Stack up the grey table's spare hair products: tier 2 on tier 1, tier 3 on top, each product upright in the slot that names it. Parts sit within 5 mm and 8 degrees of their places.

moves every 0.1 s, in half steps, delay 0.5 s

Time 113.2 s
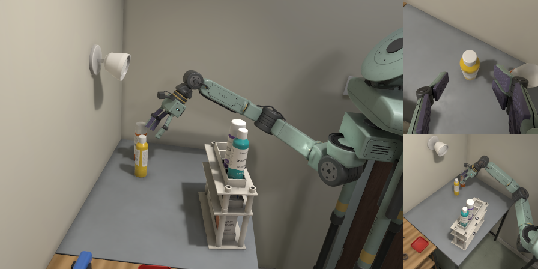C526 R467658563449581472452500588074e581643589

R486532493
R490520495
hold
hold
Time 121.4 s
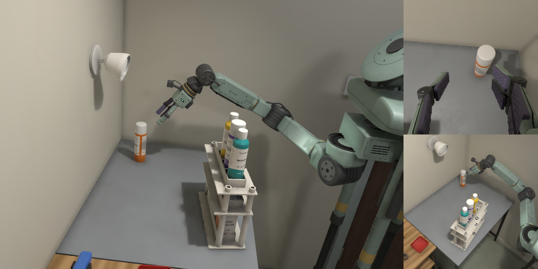C526 R470646580437577497496501600072e589638594

hold
hold
hold
R498500498
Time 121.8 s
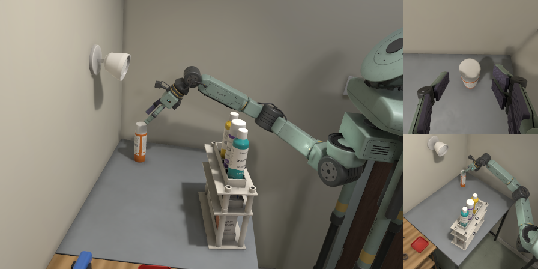C526 R460650587436577501502500600072e582638589

hold
hold
hold
R488518499
R476538500500502500500
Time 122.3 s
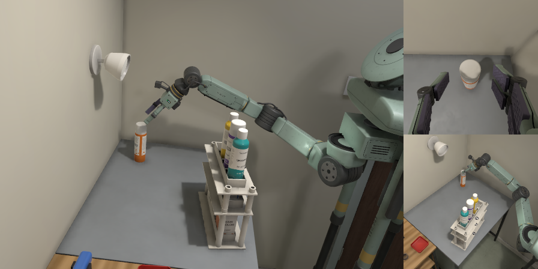C526 R460650587436577501502500600072e582638589

R472548500
R476542502500500502470
R482530501
R488520501
R494510500
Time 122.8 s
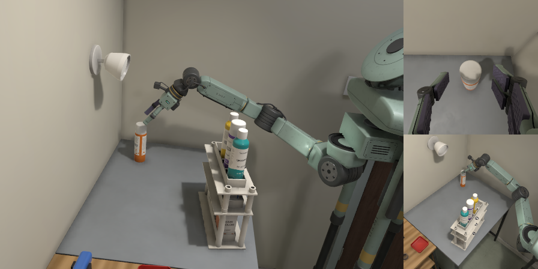C526 R457654586436577501502500600072e581639588

hold
hold
hold
R506472498
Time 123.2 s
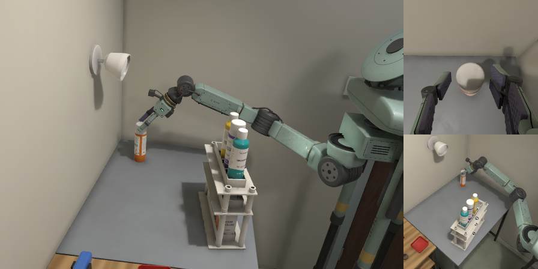C526 R453661587436576501502500600056e578643587

R512446493
R529418478e510468505
R546412465500496500500
R561416456500488500500
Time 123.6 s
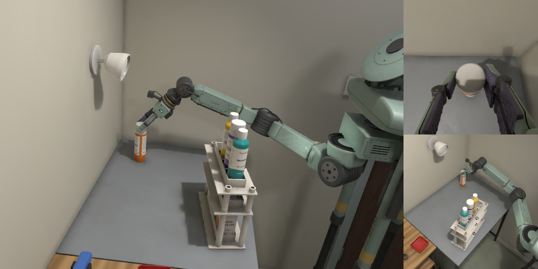C526 R453661587436576501502500600045e578643586

R567426448500478500500
R574434443500472500500
R576438443500472500500
R578440443500472500500
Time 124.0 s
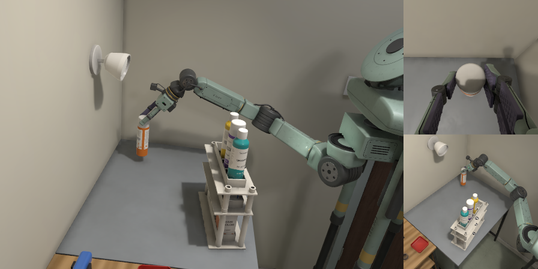C526 R458648583436577501502500600045e580637588

R580438439498470500500
R576440443498470498500
R574438445500472498500
R574434445500472500500
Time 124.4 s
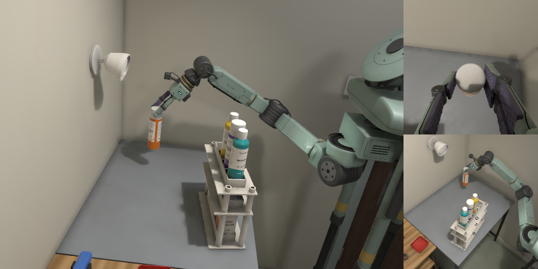C526 R471635573436576492487500599045e586634591

R574430443500472500500
R572430444500472500500
R572428444500470500500
R572430444500470500500
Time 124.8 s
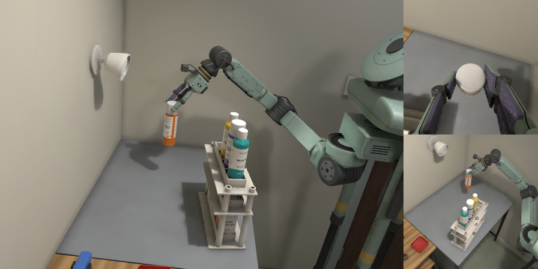C526 R488622560440577478466500594045e594630595

R574432443498470500500
R576442439498472500500e497482492
R580452437500472500500
R582472435500472500500
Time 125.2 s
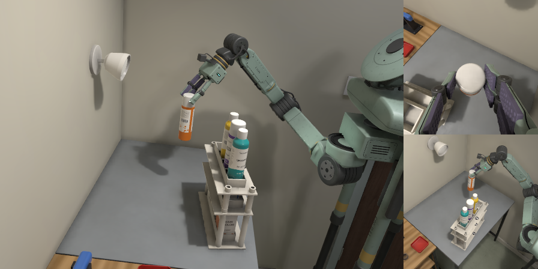C526 R503608549445577467448500585045e597624595

R584490435500472500500
R572508446498476500500
R550518463498482498500
R527516480
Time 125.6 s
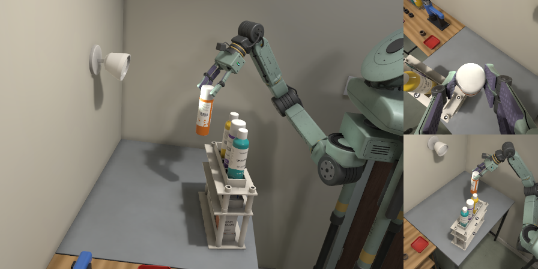C526 R519596537452577457432500574045e597619593

hold
hold
hold
R502506500
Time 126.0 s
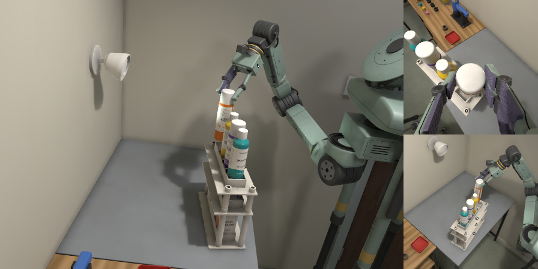C526 R532596526459576450422499563044e597621594

R504514502500498500500
R502520502
R500524500
R500532500
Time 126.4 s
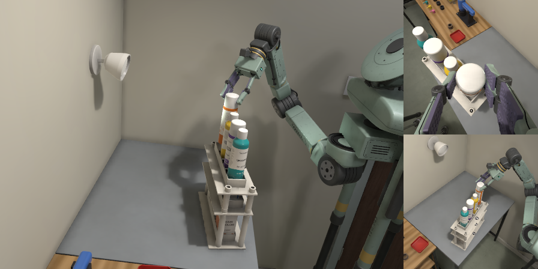C526 R535597525461577449421500561044e597623594

R500536500
R500530502
R502518500
R502508500
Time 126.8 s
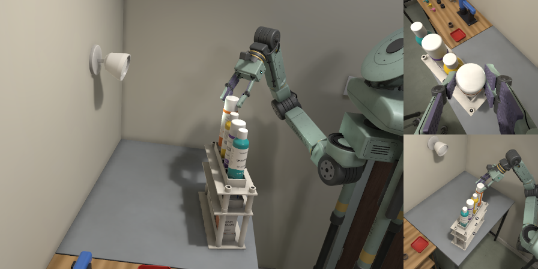C526 R535601525462577448420500560044e598625595

hold
hold
R500500500500500500512
hold
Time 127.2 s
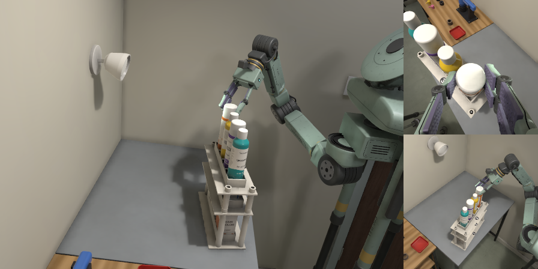C526 R535608525462577448420501560044e599631597

hold
hold
R502496502
R511478515
R526458528500500500540e526470504
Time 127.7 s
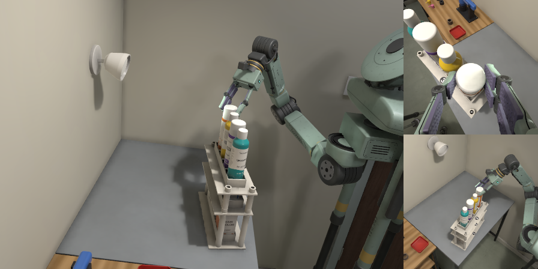C526 R535608525462577448420501560046e599631597

R550444537502500500540e558452510
R572440539502500500540e577448513
R590446530500500500537e573466513
R601462520e581478513
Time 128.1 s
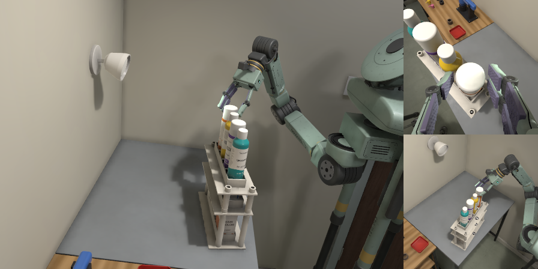C526 R535607525462577448420501560057e599630597

R607480513500500500500e595488514
R610490509
R592500506
R570508506
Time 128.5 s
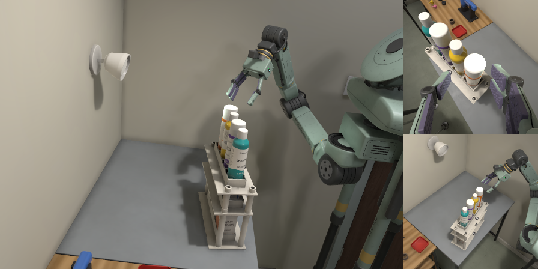C526 R545597532462577449420500560070e609622599

R538510504
R514504501
hold
hold
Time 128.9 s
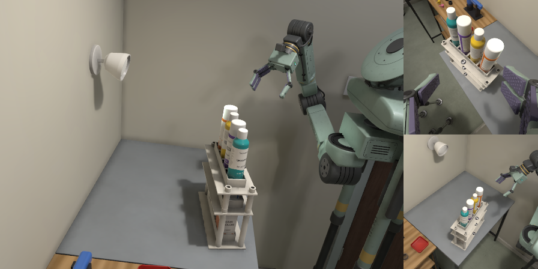C526 R566592535461577449421499561099e627620602

hold
hold
hold
hold
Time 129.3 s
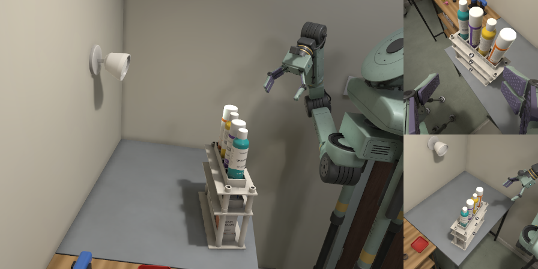C526 R576593536461577449420500560099e632622603

hold
hold
hold
hold
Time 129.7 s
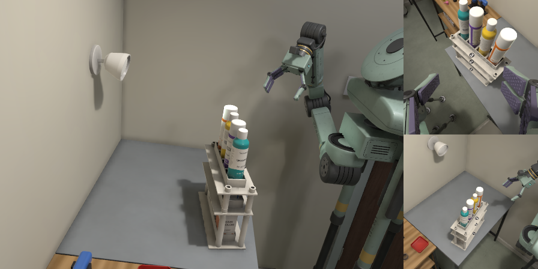C526 R575593536461577449420500560099e632622603

hold
hold
hold
hold
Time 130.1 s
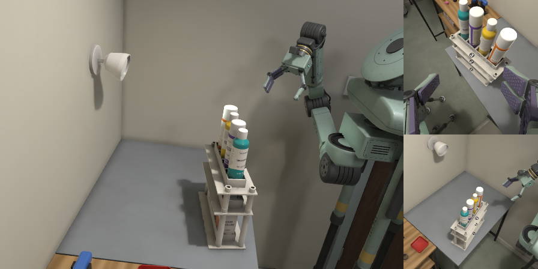C526 R575593536461577449420500560099e632622603

done
